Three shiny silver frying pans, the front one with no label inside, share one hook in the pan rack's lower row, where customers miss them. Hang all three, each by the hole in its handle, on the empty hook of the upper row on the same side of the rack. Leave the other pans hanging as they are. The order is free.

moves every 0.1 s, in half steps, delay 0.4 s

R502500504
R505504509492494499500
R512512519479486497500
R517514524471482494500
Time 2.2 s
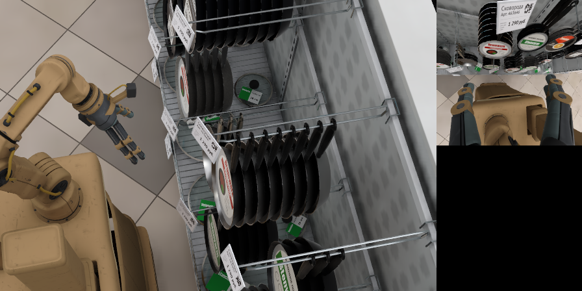C566 R472812397555582485521469407106t500437622i510562623m490562623e410787368

R515514524469480494500
R513514525469480494500
R511514525471480494500
R510514527471480494500
R508514527471480494500
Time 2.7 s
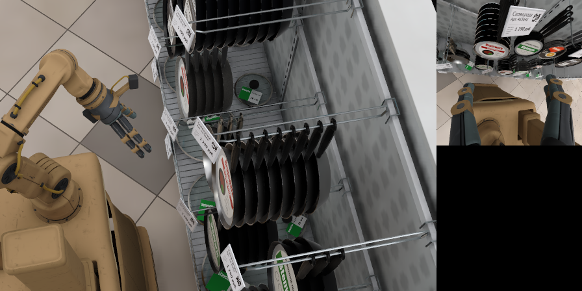C566 R474815401561576477531451418106t500437622i510562623m490562623e414786370

R506516528469480494500
R504516528469482494500
R502518528469482496500
R502520528469482496500
R501520526469482496500
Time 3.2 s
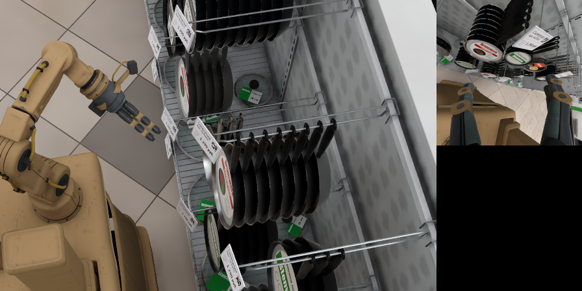C566 R477818407570564469540428443106t500437622i510562623m490562623e419785375

R501518526469482496500
R501518526469482496500
R501520526469482496500
R499520526469482496500
R500518528469482496500
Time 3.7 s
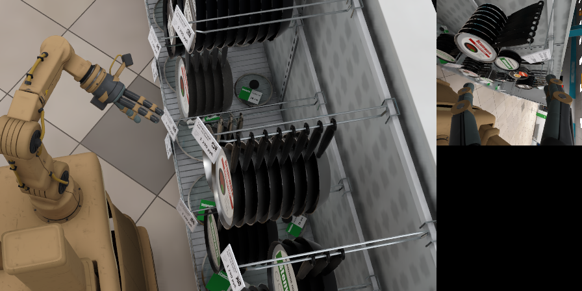C566 R477823414579550464543414473106t500437622i510562623m490562623e422784383

R500518528469482496500
R499518526469482496500
R499518526469480496500
R499518526469480496500
R499518526471482496500
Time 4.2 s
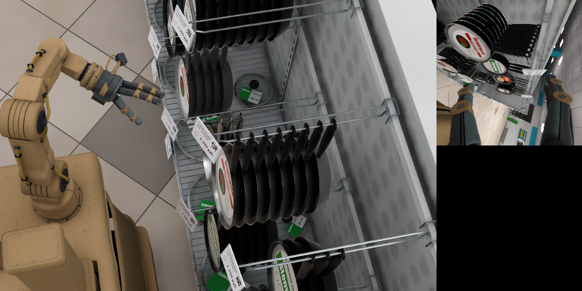C566 R476828420587536465540409507106t500437622i510562623m490562623e423785393

R497518527471482496500
R497518527469482494500
R499518524469482494500
R499520524469482496500
R499520524469482496500
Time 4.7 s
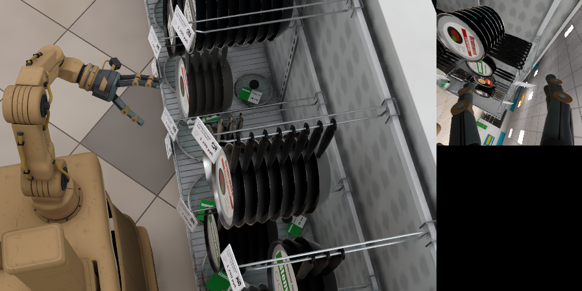C566 R476833427594522472532414539106t500437622i510562623m490562623e422787401

R497520525469482496500
R497520525469482496500
R497520525469480494500
R499520522469480494500
R499520522469482496500
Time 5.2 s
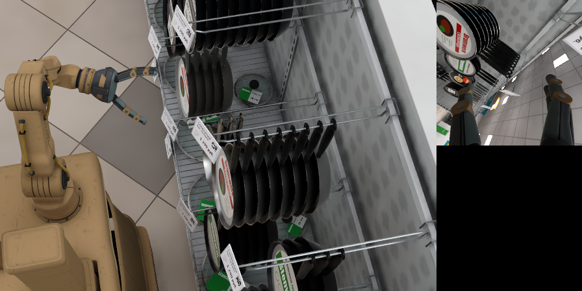C566 R475838434598510484519429568106t500437622i510562623m490562623e421790410

R497520525469482496500
R497520525469482496500
R497520525469482494500
R497520523469480494500
R497522523471480496500
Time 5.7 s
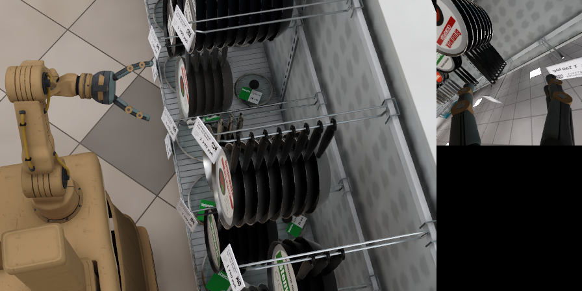C566 R474843440600502500501451587106t500437622i510562623m490562623e419794416

R497522523471482496500
R495520521469482494500
R494520519469480494500
R496522519473482495500
R498518512479488497500
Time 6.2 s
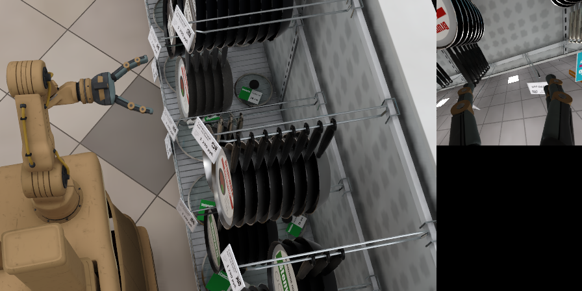C566 R472848447599499517483478596106t500437622i510562623m490562623e418798421

R499508508490494499500
R501502504496496501500
hold
hold
hold
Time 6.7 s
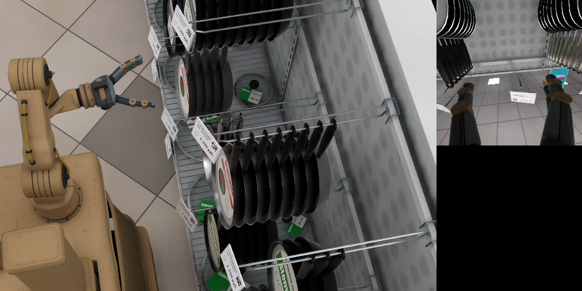C566 R471853451595500530470499595106t500437622i510562623m490562623e418800424

hold
hold
R504500503
hold
R502502502
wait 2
R501518506t500503500i500497500m500497500
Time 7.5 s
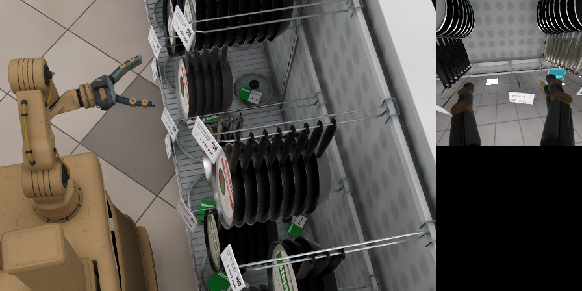C566 R471853451595500531469500595106t500437622i510562623m490562623e418800423

R499538510t500509500i500491500m500491500
R496564519t500512500i500488500m500488500
R495586523t500511499i500489499m500489499
R495596525t500508499i500490499m500490499
R495596525t500506500i500489500m500489500
